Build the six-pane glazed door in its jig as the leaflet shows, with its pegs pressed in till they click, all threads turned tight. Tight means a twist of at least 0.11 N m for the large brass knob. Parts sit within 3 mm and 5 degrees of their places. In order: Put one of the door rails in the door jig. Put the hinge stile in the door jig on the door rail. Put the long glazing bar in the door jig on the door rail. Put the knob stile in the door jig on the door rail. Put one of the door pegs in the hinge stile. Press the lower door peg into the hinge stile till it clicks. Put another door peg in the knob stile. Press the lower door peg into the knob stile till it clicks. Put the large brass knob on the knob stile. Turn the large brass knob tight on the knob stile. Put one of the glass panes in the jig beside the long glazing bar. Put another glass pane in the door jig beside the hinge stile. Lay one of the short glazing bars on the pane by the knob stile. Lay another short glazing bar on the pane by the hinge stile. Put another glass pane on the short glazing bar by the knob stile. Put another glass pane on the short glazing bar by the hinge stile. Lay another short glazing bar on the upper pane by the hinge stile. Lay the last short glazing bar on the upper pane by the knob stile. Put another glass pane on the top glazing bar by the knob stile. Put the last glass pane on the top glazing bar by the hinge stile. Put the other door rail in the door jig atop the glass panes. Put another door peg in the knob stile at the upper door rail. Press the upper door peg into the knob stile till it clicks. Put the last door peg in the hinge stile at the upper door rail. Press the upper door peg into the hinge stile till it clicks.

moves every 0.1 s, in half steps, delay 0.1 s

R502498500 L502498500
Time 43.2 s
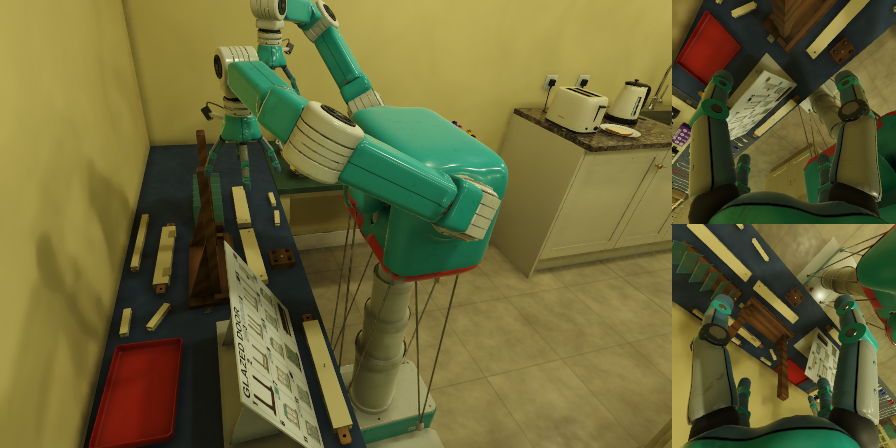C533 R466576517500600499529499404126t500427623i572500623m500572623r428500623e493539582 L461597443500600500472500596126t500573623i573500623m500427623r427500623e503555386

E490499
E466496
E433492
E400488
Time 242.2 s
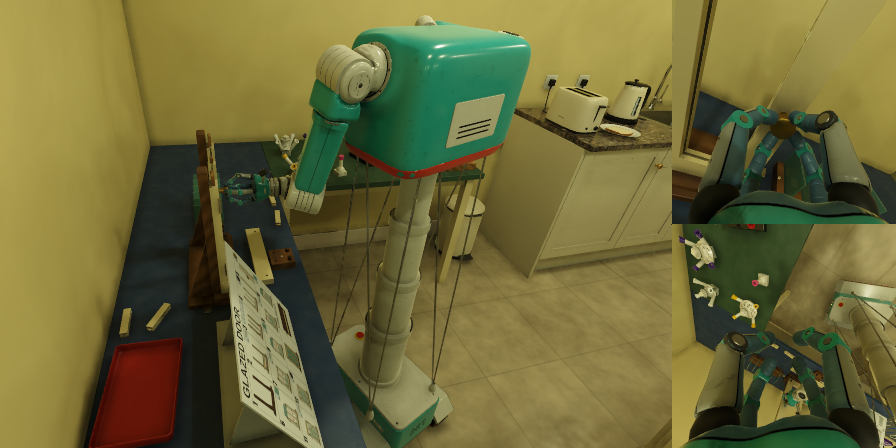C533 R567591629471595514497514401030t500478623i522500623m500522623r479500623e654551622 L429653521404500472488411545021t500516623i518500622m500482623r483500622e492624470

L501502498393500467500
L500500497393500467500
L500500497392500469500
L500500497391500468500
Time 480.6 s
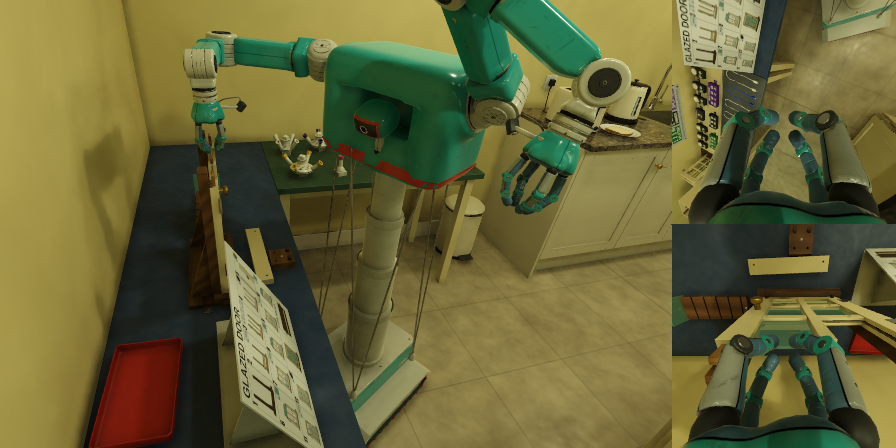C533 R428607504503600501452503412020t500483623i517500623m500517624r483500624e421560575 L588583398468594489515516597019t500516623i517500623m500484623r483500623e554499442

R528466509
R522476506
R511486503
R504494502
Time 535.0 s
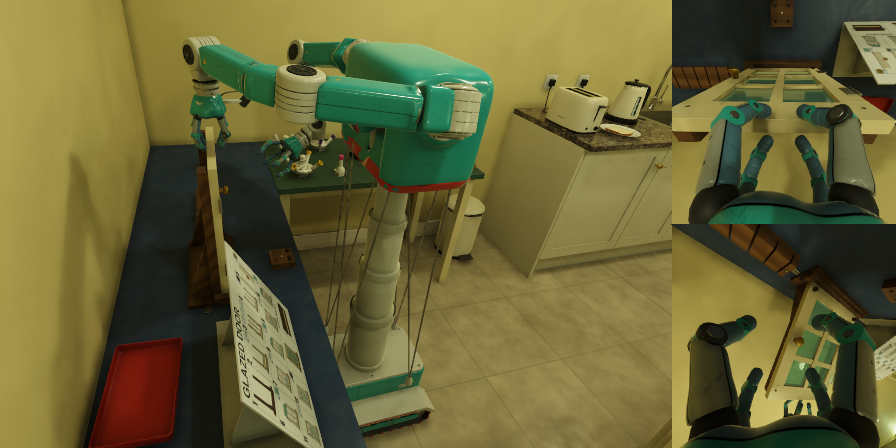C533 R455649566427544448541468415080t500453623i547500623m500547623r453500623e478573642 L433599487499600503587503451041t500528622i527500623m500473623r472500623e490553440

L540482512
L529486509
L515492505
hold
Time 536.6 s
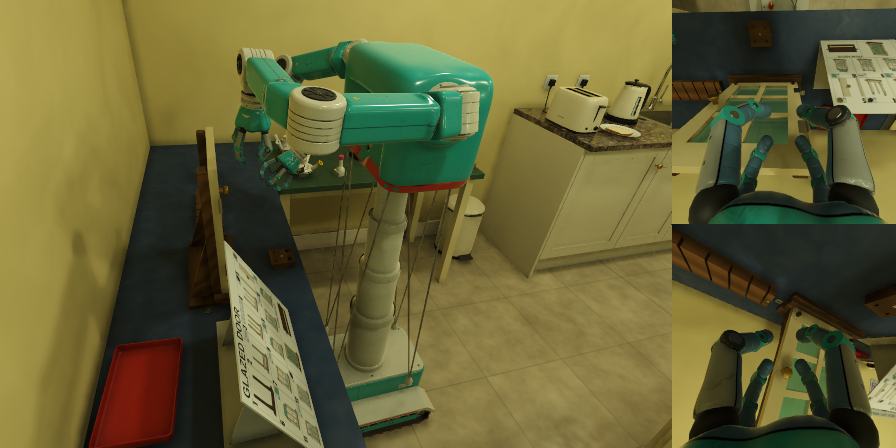C533 R456662551434567466518470406035t500477623i525500624m500526623r474500623e465587623 L461604473490600500587509451041t500527623i527500623m500472623r472500623e500557409

R530536415508522469500t500503500i496500500m500495500r505500500e480550402 L559558439501500504500
R532532418508522469500t500509497i487500495m500487495r513500495e489544407 L557562438500500506500
R530528423506522468500t500514493i480500489m500480489r519500489e497538415 L555564437500500506500
R530526430506522468500t500499501i500500501m500500501r500500501e502532425 L553564437500502506500
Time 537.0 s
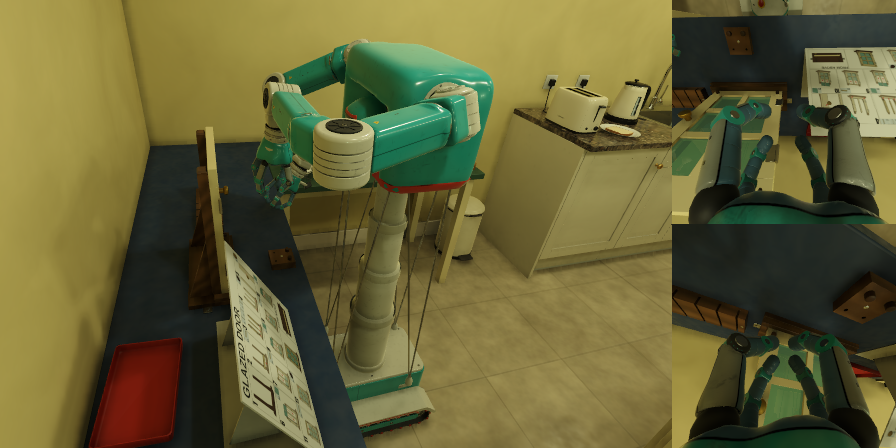C533 R463672530449584482492475404015t500486621i513500620m500514620r486500620e460600597 L475619457485599501586513451041t500527623i527500623m500472623r472500623e516566390

R531524434506520468500t500504499i494500498m500493498r507500498e505528430 L552566434502502507500
R528522442506520468500t500491505i512500507m500510506r489500507 L550564432502500507500
R524522449506520468500m500508504 L550562432501500509500
R519522458506520468500 L550560432503500509500
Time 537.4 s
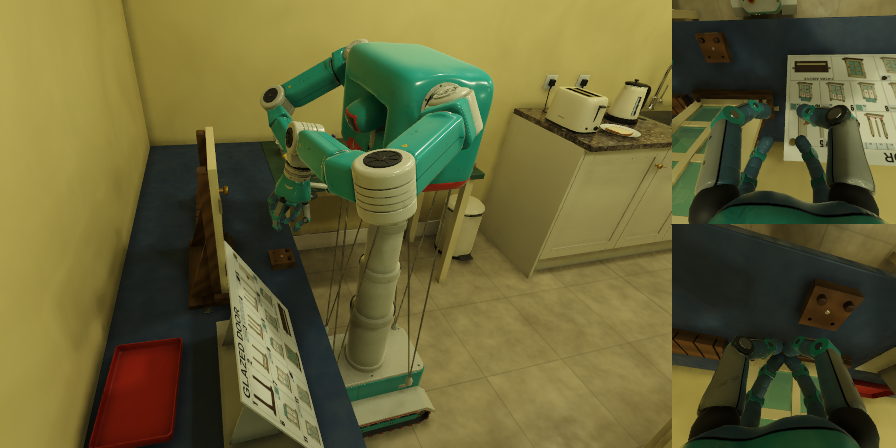C533 R470678517468595492472483406011t500487621i511500620m500511620r489500620e462605583 L486633443480598502585519451041t500527623i527500623m500472623r472500623e535571378

R516524467506518468500 L553558430503500509500
R511526476505516470500 L550550434503500511500
R507526485504514472500i501500500 L544542438503500511500
R502520492505510478500 L533528454503500509500
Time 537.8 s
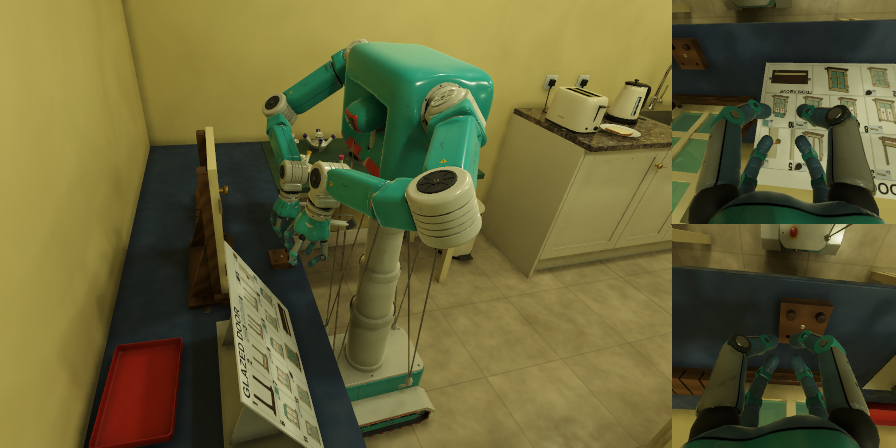C533 R473684511488599498458493409022t500482623i518500623m500517623r482500623e464608578 L495645430473596504584525451041t500527623i527500623m500472623r472500623e551572373

R501514498502506486500 L521516471503502509500
R500506500502504494500 L510506486
R501500503501502498500
R502498501 L502498501
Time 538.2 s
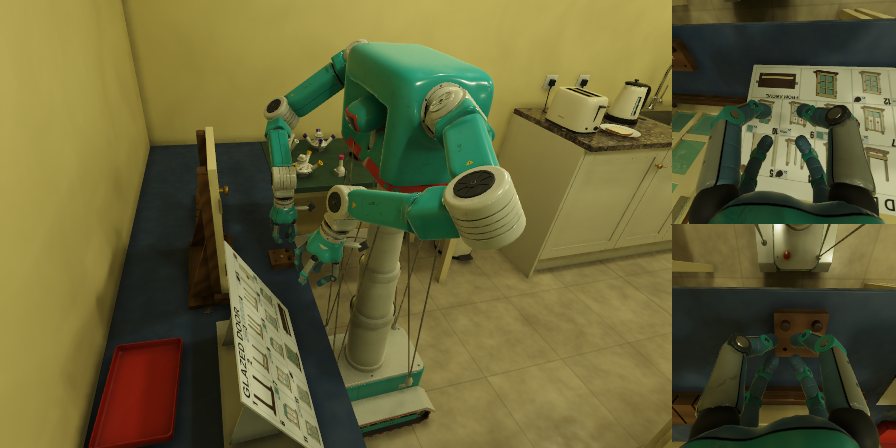C533 R473687510500600501453501412022t500482623i518500623m500518623r482500623e466610576 L500649423467594506581532451041t500527623i527500623m500472623r472500623e562570371

L502498501500498500500
hold
hold
R508508502
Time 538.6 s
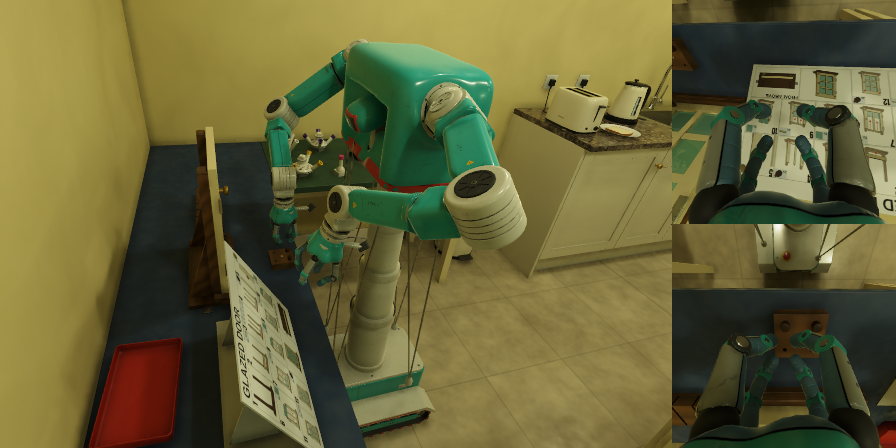C533 R473687510500600501453501412022t500482623i518500623m500518623r482500623e466610577 L500649423467594506582532452041t500527623i527500623m500472623r472500623e562570371

R514520502
R514530502
R510534501
R504532499
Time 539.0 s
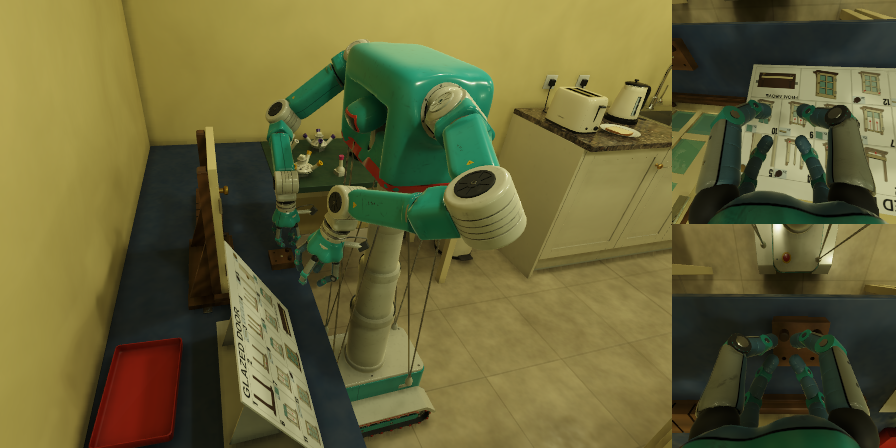C533 R475692510500600501453501412022t500482623i518500623m500518623r482500623e468612576 L500649423467594506582532452041t500527623i527500623m500472623r472500623e562570371

R502526501
R501514503
hold
hold
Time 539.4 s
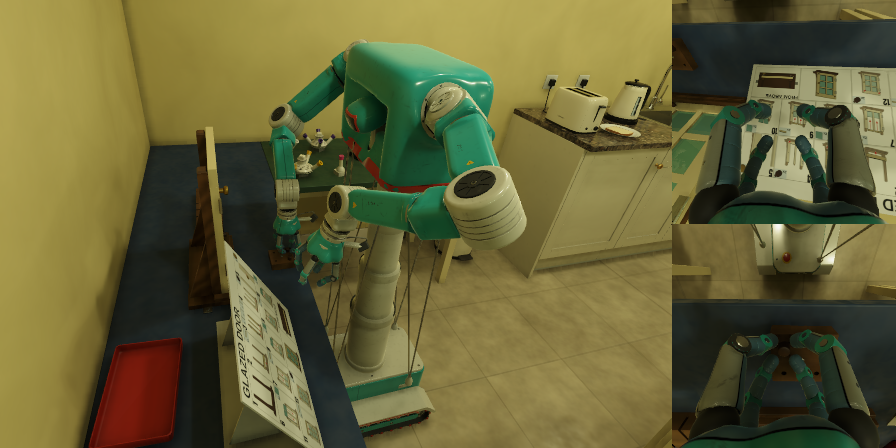C533 R476698510500600501453501412022t500482623i518500623m500518623r482500623e470615575 L500649423467594506582532452041t500527623i527500623m500472623r472500623e562570371

Rt500504500i496500500m500496500r504500500
Rt500505500i495500500r505500500
Ri495500500m500495500r505500500
Rt500505500i495500500m500495500r505500500
Rt500505500i495500500m500495500r505500500
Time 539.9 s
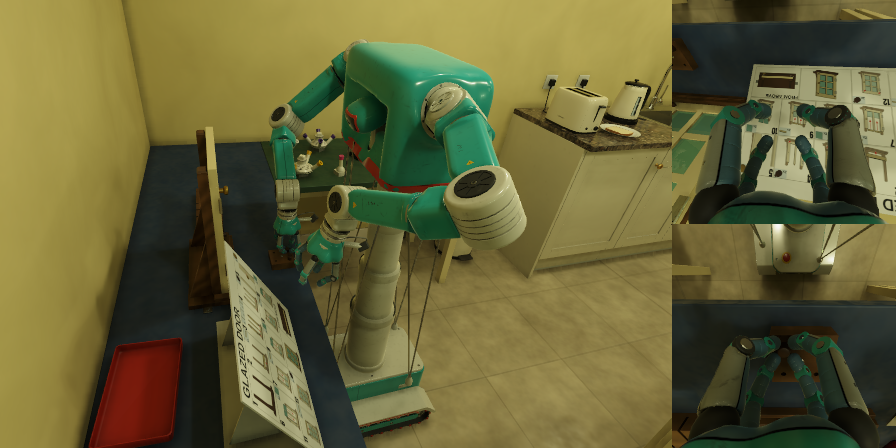C533 R476698510500600501453501412014t500487623i514500623m500514623r486500623e470615575 L500649423467594506582532452041t500527623i527500623m500472623r472500623e562570371

Rt500505500i495500500m500495500r505500500
Rt500502499i497500498m500497498r503500498
Rt500505497i492500495m500492495r508500495
Rt500508494i487500492m500487492r513500492
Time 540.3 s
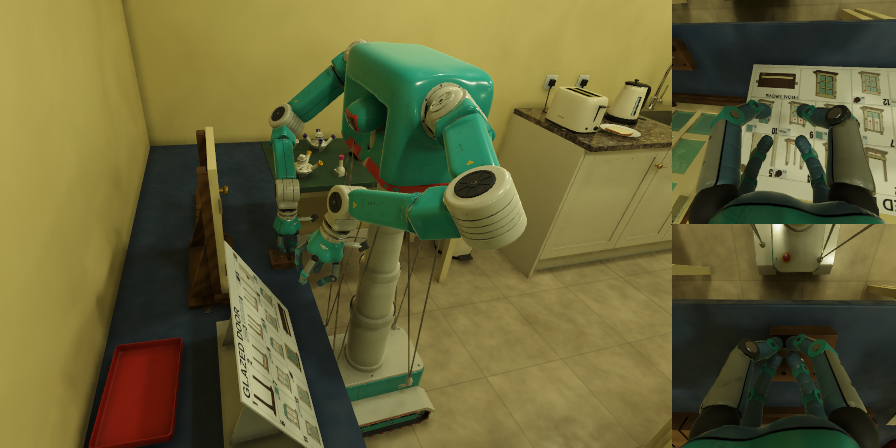C533 R476697510500600501453501412010t500489624i512500624m500512624r488500624e470615575 L500649423467594506582532452041t500527623i527500623m500472623r472500623e562570371

Rt500509494i486500492m500486492r514500492
R500494500i487500493m500487493r513500493
R500480500t500508496
R500464500
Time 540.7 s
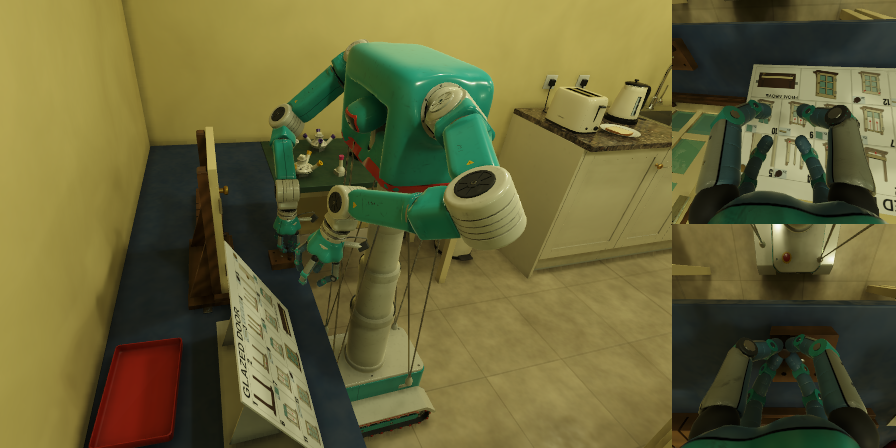C533 R476697510500600501453501412009t500489622i511500623m500511623r489500623e469614575 L500649423467594506582532452041t500527623i527500623m500472623r472500623e562570371

R500458500e482478503
R500460500
R502474501
hold
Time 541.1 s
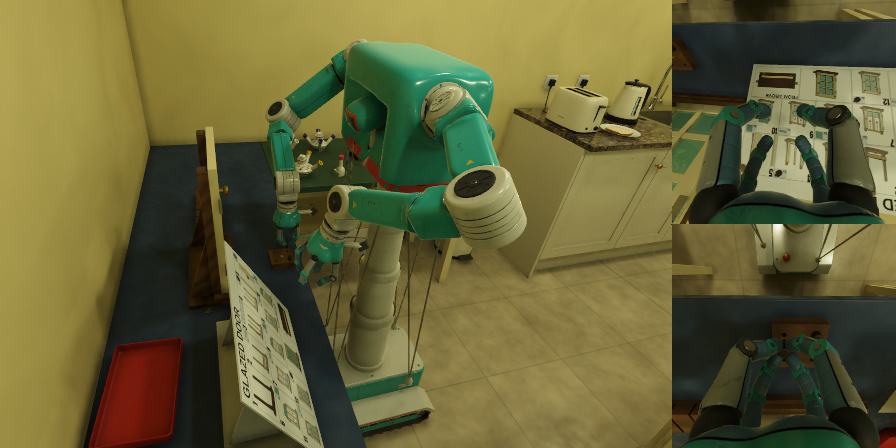C533 R476689510500600501453501412009t500489623i511500623m500511623r489500623e466611576 L500649423467594506582532452041t500527623i527500623m500472623r472500623e562570371

hold
hold
R502490501498498506500
R501480503495498511500
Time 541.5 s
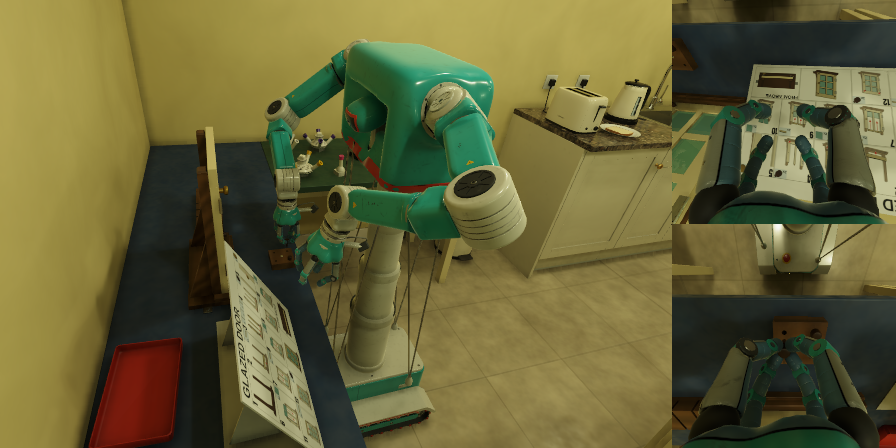C533 R476689510499600501453501412009t500489623i511500623m500511623r489500623e466611576 L500649423467594506582532452041t500527623i527500623m500472623r472500623e562570371

R496470505490496518500
R491464508488494526500
R483456514487494529500
R474448517484494531500
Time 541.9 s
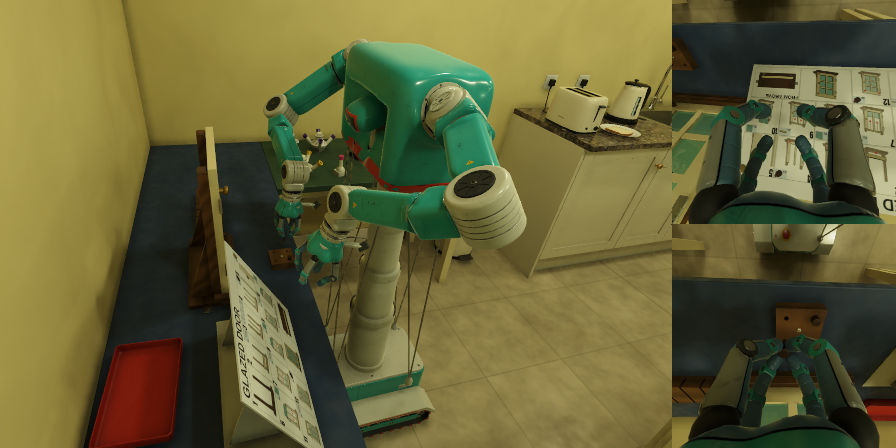C533 R473681512481598492458485411009t500489623i511500623m500511623r489500623e464608582 L500649423467594506582532452041t500527623i527500623m500472623r472500623e562570371

R466442521484494533500
R461440526483494535500
R456438526483496535500
R454436526484498533500e488468546
